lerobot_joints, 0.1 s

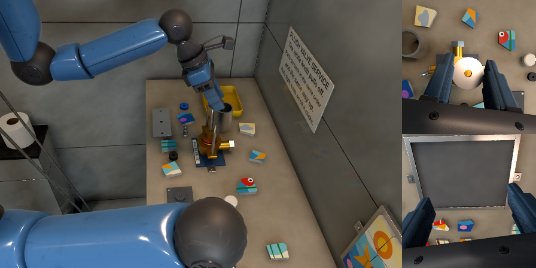R joints 24 -11 125 0 -114 -24, 327 -324 198, 0 0 -100, 0 100 0, 94. L joints -7 -2 113 6 -82 169, 515 140 213, 47 -16 -87, -32 -95 0, 38. Torso joints 827. Base. Camera 253 -473 722, 25 68 -69, 96 -29 6
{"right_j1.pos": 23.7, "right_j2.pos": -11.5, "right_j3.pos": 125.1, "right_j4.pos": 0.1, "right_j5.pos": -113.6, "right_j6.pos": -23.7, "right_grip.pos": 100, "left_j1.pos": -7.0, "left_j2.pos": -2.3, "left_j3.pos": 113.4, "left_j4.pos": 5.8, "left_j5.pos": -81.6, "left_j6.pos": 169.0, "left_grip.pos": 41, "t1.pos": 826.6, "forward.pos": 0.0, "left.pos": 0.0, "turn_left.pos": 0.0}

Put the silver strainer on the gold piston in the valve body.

{"right_j1.pos": 23.8, "right_j2.pos": -11.4, "right_j3.pos": 125.0, "right_j4.pos": 0.1, "right_j5.pos": -113.6, "right_j6.pos": -23.7, "right_grip.pos": 100, "left_j1.pos": -5.4, "left_j2.pos": -3.5, "left_j3.pos": 111.9, "left_j4.pos": 5.9, "left_j5.pos": -79.1, "left_j6.pos": 168.6, "left_grip.pos": 30, "t1.pos": 826.6, "forward.pos": 0.1, "left.pos": 0.0, "turn_left.pos": 0.0}
